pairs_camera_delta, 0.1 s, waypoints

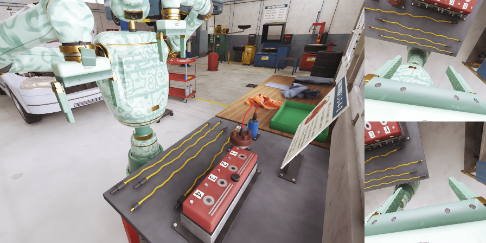R -224 -32 441, 2 89 46, -63 37 -68, 110. L -35 -253 666, 2 88 47, -63 38 -68, 110. Base. Camera 588, -2 -89 -46

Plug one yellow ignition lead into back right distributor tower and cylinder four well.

R: position x=+0 y=-1 z=+0 rotation rx=+0.2 ry=-0.1 rz=+0.0 grip=-40 | L: position x=+0 y=-2 z=+0 rotation rx=-0.2 ry=-0.1 rz=+0.0 grip=-40 | base forward=+0 left=+0 turn_left=+0.0
